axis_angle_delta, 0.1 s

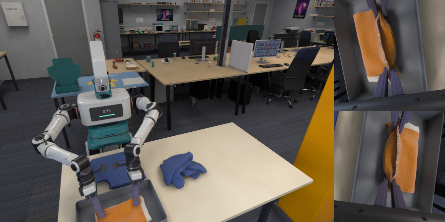R 681 -114 802, 37 18 -91, 93 2 38, 10. L 677 48 802, 37 -8 -93, -93 -3 -37, 8. Base. Camera 1329 -55 1635, -83 33 -46, 37 93 1

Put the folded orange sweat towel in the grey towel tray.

right position: -0.1 0.0 0.1; rotation: -0.18 0.98 -0.05 0.4; gripper: 0.6
left position: -0.1 0.0 0.0; rotation: -0.20 0.95 0.25 0.1; gripper: 0.0
base: 0.0 0.0 0.0
